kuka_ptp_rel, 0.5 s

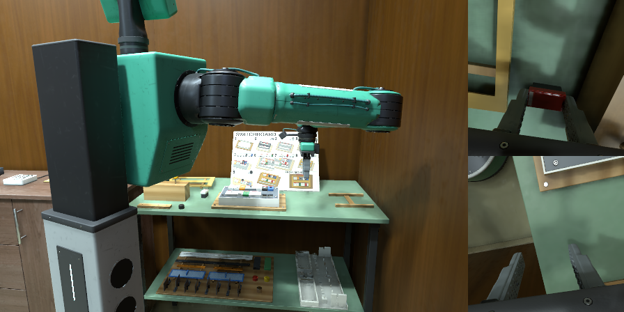R joints 81 55 -90 102 84 -84 -62, 579 -309 157, -1 0 -100, 94 34 -1, 56. L joints 74 59 -99 101 76 -69 -20, 543 350 36, 0 1 -100, -91 -41 0, 44. Torso joints 667. Base. Camera -572 -627 459, 86 47 -20, 47 -88 -2

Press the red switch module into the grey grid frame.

R: PTP_REL {A1 -0.02, A2 -0.02, A3 0.00, A4 -0.08, A5 0.01, A6 0.02, A7 -0.06}
L: PTP_REL {A1 4.43, A2 0.12, A3 3.42, A4 2.45, A5 3.90, A6 -6.46, A7 0.56}
L: GRIP(27.9)
